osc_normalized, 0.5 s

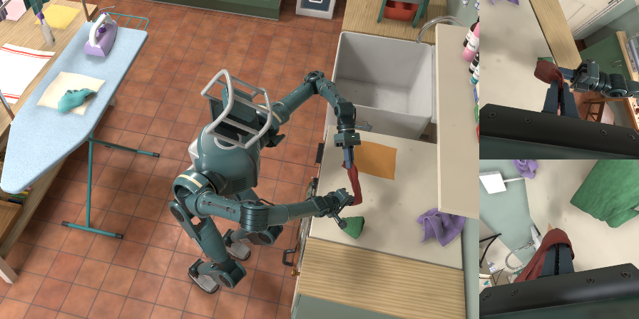R 483 179 955, 28 81 -52, -19 -48 -86, 4. L 417 244 1055, 57 -58 -59, -28 -81 52, 6. Base. Camera 739 -856 2458, -37 49 -79, 79 61 0

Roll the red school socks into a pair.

[0.001, 0.003, -0.002, 0.166, 0.462, -0.291, 1.00, -0.013, -0.031, -0.062, 0.000, 0.000, 0.000, 0.87, 0.000, 0.000, 0.000]
